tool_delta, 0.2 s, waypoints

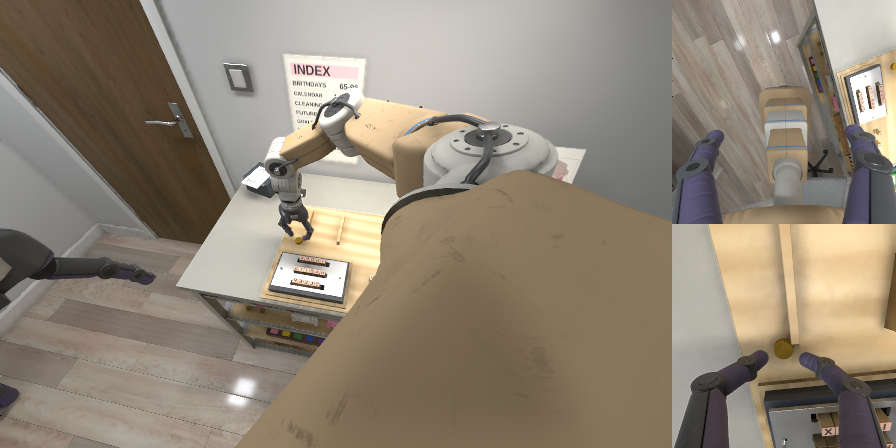R -126 649 494, 0 100 0, 94 0 -33, 32, tips 0 -25 146, 0 24 146. L -287 288 87, 0 100 0, 50 0 87, 126, tips 0 75 146, 0 -74 147. Base. Head -60 50. Camera 697, 0 77 64, 100 0 0

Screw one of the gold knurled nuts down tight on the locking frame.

R500500510500500500501t500500500i500501500 L500500500 B500500500 E501500
